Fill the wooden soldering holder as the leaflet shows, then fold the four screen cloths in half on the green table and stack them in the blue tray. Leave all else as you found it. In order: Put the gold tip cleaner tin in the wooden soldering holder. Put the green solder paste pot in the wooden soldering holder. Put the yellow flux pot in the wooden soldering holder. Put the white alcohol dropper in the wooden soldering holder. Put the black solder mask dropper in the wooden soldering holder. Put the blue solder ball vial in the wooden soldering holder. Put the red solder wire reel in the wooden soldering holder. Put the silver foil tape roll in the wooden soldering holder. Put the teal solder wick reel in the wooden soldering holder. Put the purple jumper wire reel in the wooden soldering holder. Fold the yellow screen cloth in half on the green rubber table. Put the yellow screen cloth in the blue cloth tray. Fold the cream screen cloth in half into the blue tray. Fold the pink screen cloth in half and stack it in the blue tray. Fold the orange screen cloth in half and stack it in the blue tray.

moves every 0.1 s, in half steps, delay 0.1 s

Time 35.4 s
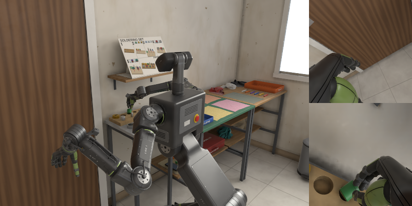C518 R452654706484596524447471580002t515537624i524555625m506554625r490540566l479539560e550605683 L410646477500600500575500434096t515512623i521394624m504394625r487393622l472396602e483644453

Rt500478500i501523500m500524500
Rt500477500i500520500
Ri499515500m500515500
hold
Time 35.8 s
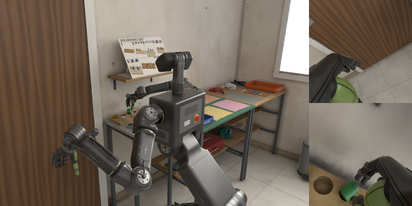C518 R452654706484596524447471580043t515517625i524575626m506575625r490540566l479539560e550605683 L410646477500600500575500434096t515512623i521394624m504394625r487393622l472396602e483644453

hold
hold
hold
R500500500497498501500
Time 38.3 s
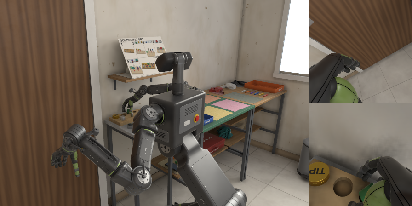C518 R445663705473593474431500572052t515513624i523580626m506580625r490540566l479539560e550611683 L410646477500600500575500434096t515512623i521394624m504394625r487393622l472396602e483644453

R508500506
R509500509
R509498509
R509498509
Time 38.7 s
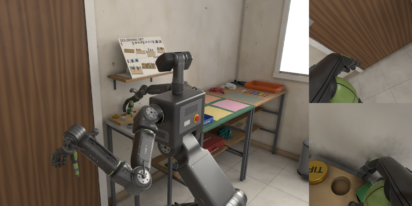C518 R446663707473593474431500572052t515513624i523580626m506580625r490540566l479539560e551611683 L410646477500600500575500434096t515512623i521394624m504394625r487393622l472396602e483644453

R510500507
R510500507
R509498509
R509498509
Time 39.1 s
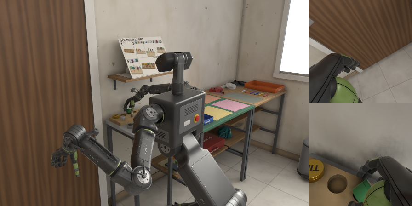C518 R448663708473593474431500572052t515513624i523580626m506580625r490540566l479539560e552611683 L410646477500600500575500434096t515512623i521394624m504394625r487393622l472396602e483644453

R510500507
R509500504
R508498506
R508498506
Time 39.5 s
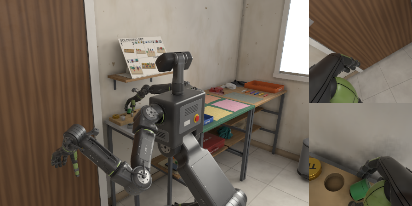C518 R450663709473593474431500572052t515513624i523580626m506580625r490540566l479539560e554611683 L410646477500600500575500434096t515512623i521394624m504394625r487393622l472396602e483644453

R508500506
R509498504
R509498504
R509498504
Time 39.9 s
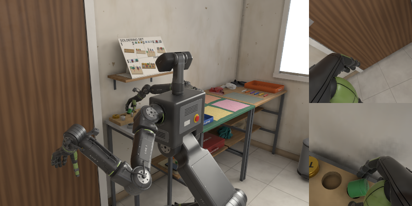C518 R451663710473593474431500572052t515513624i523580626m506580625r490540566l479539560e555611684 L410646477500600500575500434096t515512623i521394624m504394625r487393622l472396602e483644453

R509498504
R506498505
hold
hold
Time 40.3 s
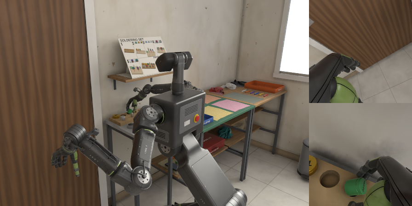C518 R452663711473593474431500572052t515513624i523580626m506580625r490540566l479539560e556611684 L410646477500600500575500434096t515512623i521394624m504394625r487393622l472396602e483644453

R499500502501496498500t500501500i500499500m500499500
R496500503501490498500
R494500504501486498500
R493500506504484497500
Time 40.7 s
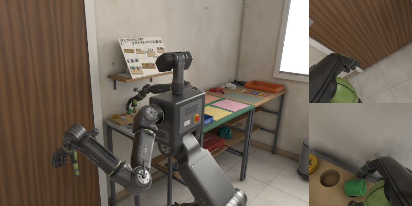C518 R452663711476593473427500568050t515514624i523580626m506579625r490540566l479539560e554612683 L410646477500600500575500434096t515512623i521394624m504394625r487393622l472396602e483644453

R494502504504486497500
R496504503501490498500
R498504504
hold
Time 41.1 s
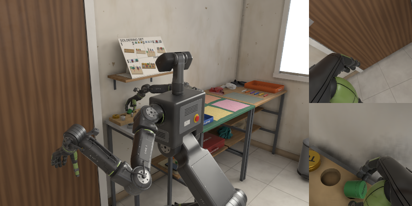C518 R451664712479594473421500562050t515514624i523580626m506579625r490540566l479539560e551613683 L410646477500600500575500434096t515512623i521394624m504394625r487393622l472396602e483644453

R502500501
hold
R502500501
hold
Rt500505500i500495500m500495500
hold
Rt500505500i500494500m500495500
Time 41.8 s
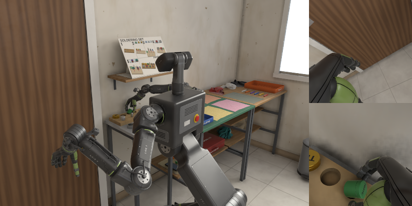C518 R451664712479594473422500562045t515517625i523577626m506577625r490540566l479539560e551613683 L410646477500600500575500434096t515512623i521394624m504394625r487393622l472396602e483644453

Rt500504500i500494500m500495500
Rt500504500i500494500m500495500
Rt500504500i500494500m500495500
Rt500504500i500499500m500495500
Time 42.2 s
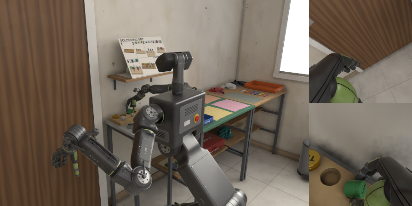C518 R451664712479594473422500562034t515522625i523570626m506570625r490540566l479539560e551613683 L410646477500600500575500434096t515512623i521394624m504394625r487393622l472396602e483644453

Rt500500499m500495500
Rt500503499i500496499m500499499
Rt500508498i500493498m500497498r500500498l500500498
Rt500506499i500495499m500499499r500500497
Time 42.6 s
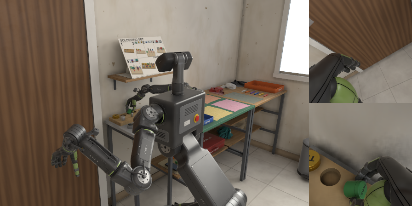C518 R451664712479594473422500562032t515522624i524569626m506568625r490540566l479539560e551613683 L410646477500600500575500434096t515512623i521394624m504394625r487393622l472396602e483644453

Rr500500497l501500497
Rr500500497
Rm500498499r500500497l501500498
Rt501506499r500501498l500500498
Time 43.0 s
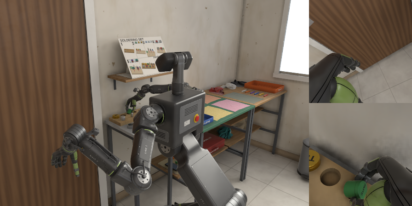C518 R451664712479594473422500562031t515522624i524568626m506568625r490540562l479539557e551613683 L410646477500600500575500434096t515512623i521394624m504394625r487393622l472396602e483644453

Rr500501498
Rl500501498
hold
R503498499r499501499
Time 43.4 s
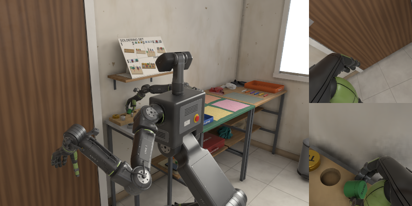C518 R451664712479594473422500562031t515523624i524569626m506568625r490541559l479540554e551613683 L410646477500600500575500434096t515512623i521394624m504394625r487393622l472396602e483644453

Rt500507499
Ri499495499
Rm500497499r500500499l500500499
hold
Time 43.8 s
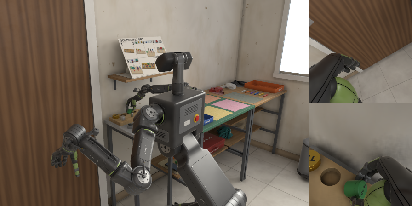C518 R451664712479594473422500562031t515523624i524569626m506568625r490542559l478541553e552613683 L410646477500600500575500434096t515512623i521394624m504394625r487393622l472396602e483644453

R502496501
R502494501501500498500t501507499r500501499
R501492498504500495500i499494499
R499490497509500491500l500501499
R499490497511502490500
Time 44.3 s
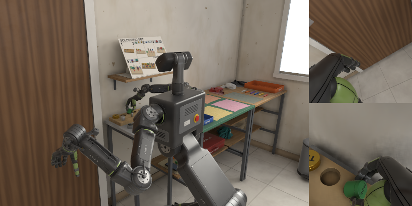C518 R451663712481595475422501562031t515523624i524569626m506568625r490542558l478541553e551611683 L410646477500600500575500434096t515512623i521394624m504394625r487393622l472396602e483644453

R499492497514504489500
R498494499515504487500
R498494499515504487500
R497494496515502487500
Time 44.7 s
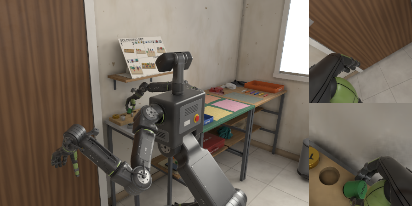C518 R451662712490598486423501564031t515523624i524568626m506568625r490542557l478541552e548607683 L410646477500600500575500434096t515512623i521394624m504394625r487393622l472396602e483644453

R499496497516502485500
R497496496514504484500
R497496496513504486500
R496496498515502487500e479480492
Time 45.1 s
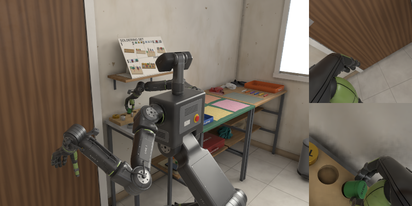C518 R450661711500600497425502567031t515523624i524568626m506568625r490542557l478541552e543604682 L410646477500600500575500434096t515512623i521394624m504394625r487393622l472396602e483644453

R496498498515502487500
R497498496515504487500
R497498496515504487500
R497498496516502485500
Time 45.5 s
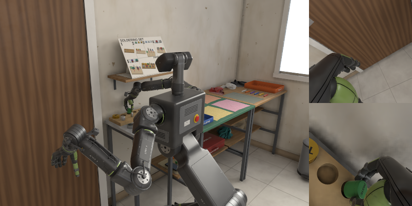C518 R450661711510599508427502569031t515523624i524568626m506568625r490542557l478541552e538601680 L410646477500600500575500434096t515512623i521394624m504394625r487393622l472396602e483644453

R497498496514504484500
R497498496513504486500
R497500496515502487500
R497500496515502487500
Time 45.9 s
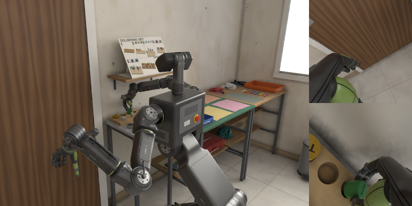C518 R449661710521596518429502571031t515523624i524568626m506568625r490542557l478541552e532600677 L410646477500600500575500434096t515512623i521394624m504394625r487393622l472396602e483644453

R495500496515504487500
R495500496512504488500
R499500497509502491500
R500500500507500494500
